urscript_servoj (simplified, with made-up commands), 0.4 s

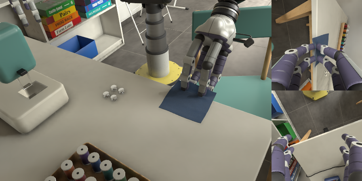R joints 128 51 -106 102 114 -97 -8, 649 -398 134, 0 0 -100, 53 85 0, 202, tips 29 -117 235, 29 116 235, -29 116 235, -29 -116 235. L joints 123 72 -122 117 -118 43 47, 830 493 14, 75 -16 -64, 63 -13 77, 0, tips 29 8 236, 29 -17 236, -29 -13 236, -29 12 236. Torso joints 347. Camera 1421 633 516, -66 -41 -64, -43 89 -13
right: servoj([2.2369, 0.8949, -1.8444, 1.7887, 1.9835, -1.7000, -0.1417])
right: rq_move(0)
right: set_thumb([0.029, -0.117, 0.235])
right: set_index([0.029, 0.116, 0.235])
right: set_middle([-0.029, 0.116, 0.235])
right: set_ring([-0.029, -0.116, 0.235])
left: servoj([2.1434, 1.2617, -2.1214, 2.0398, -2.0566, 0.7446, 0.8166])
left: rq_move(255)
left: set_thumb([0.029, 0.008, 0.236])
left: set_index([0.029, -0.017, 0.236])
left: set_middle([-0.029, -0.013, 0.236])
left: set_ring([-0.029, 0.012, 0.236])
set_torso([0.347])

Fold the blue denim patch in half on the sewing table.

right: servoj([2.2333, 0.8950, -1.8462, 1.7892, 1.9815, -1.6969, -0.1422])
left: servoj([2.1803, 1.2367, -2.1237, 2.0141, -1.9811, 0.7756, 0.7722])
left: set_thumb([0.029, -0.004, 0.230])
left: set_index([0.029, 0.001, 0.229])
left: set_middle([-0.029, 0.003, 0.229])
left: set_ring([-0.029, -0.004, 0.229])
set_torso([0.350])
